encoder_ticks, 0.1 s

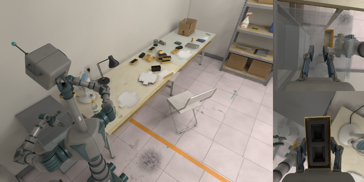R joints 80 40 -57 87 -106 90 11, 623 -218 1069, 35 21 -91, 50 -87 -1, 65. L joints 65 24 -67 95 -102 81 -23, 485 -15 912, -2 -41 -91, -100 -4 5, 28. Torso joints 365. Base. Camera -677 241 2148, 49 -57 -66, -77 -63 -3
2956,2506,1394,3042,838,3069,2176,65,2791,2317,1283,3131,886,2969,1788,28,365,0,0,2048

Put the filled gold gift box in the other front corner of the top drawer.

2947,2503,1393,3060,843,3064,2169,64,2808,2360,1311,3134,902,2982,1818,44,365,0,0,2048
